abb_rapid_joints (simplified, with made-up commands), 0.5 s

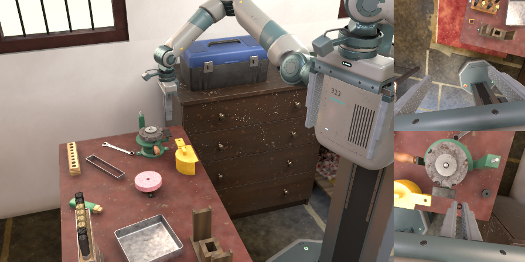R joints 23 114 -53 109 -75 58 -162, 319 -682 131, 0 0 -100, -33 -94 0, 11. L joints 149 33 -117 93 -42 99 -129, 501 202 546, 0 0 -100, 0 -100 0, 128. Torso joints 661. Base. Camera 1123 571 972, -51 -68 -52, -79 61 -1
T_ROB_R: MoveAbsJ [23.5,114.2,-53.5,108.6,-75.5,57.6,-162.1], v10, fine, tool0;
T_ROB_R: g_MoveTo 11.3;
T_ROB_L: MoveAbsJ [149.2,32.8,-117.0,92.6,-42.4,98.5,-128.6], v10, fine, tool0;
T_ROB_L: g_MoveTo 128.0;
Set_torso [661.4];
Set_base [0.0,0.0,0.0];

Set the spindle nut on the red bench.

T_ROB_R: MoveAbsJ [21.7,110.5,-67.5,109.0,-82.5,42.6,-156.4], v300, fine, tool0;
T_ROB_R: g_MoveTo 0.0;
T_ROB_L: MoveAbsJ [149.2,32.8,-117.1,92.6,-42.5,98.5,-128.6], v10, fine, tool0;
Set_base [0.0,-0.1,0.0];
